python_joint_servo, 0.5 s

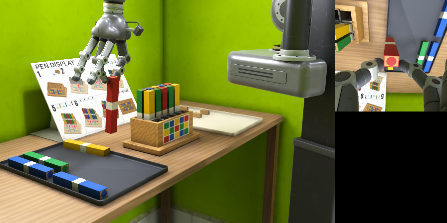R joints -9 31 44 111 -43 52 -58, 423 373 257, 4 7 -100, -39 92 5, 24, tips 0 -25 176, 30 110 169, 0 22 178, -30 105 170. Torso joints 837. Base. Camera -644 863 433, 82 -53 -24, -54 -84 0
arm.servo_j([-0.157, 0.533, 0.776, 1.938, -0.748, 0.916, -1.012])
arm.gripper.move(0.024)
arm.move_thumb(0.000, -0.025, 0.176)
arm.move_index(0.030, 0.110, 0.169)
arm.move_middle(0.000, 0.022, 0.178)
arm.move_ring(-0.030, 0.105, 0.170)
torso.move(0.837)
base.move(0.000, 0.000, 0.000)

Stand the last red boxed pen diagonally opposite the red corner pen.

arm.servo_j([0.189, 0.319, 0.902, 2.134, -0.535, 0.947, -1.316])
arm.gripper.move(0.009)
arm.move_thumb(0.000, -0.022, 0.175)
arm.move_index(0.030, 0.114, 0.166)
arm.move_middle(0.000, 0.017, 0.176)
arm.move_ring(-0.030, 0.105, 0.171)
